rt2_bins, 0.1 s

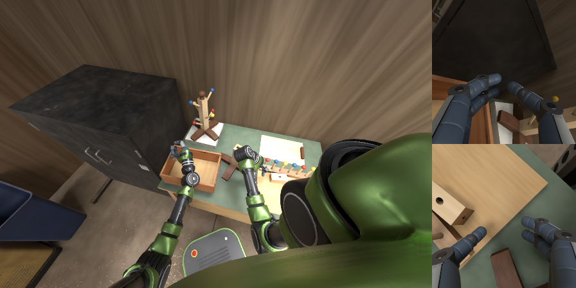R 336 -386 86, -41 -12 -90, -27 96 -1, 53, tips 0 -36 146, 12 34 146, -12 35 146. L 636 16 219, 92 31 -23, 37 -59 72, 10, tips 0 14 145, 12 -13 147, -12 -13 147. Camera 102 -28 882, 56 -21 -80, -36 -93 0

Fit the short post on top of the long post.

0 128 125 130 120 134 140 147 128 128 128 128 128 128 128 128 128 128 128 128 128 128 128 235 128 128 128 128 128 128 128 128 128
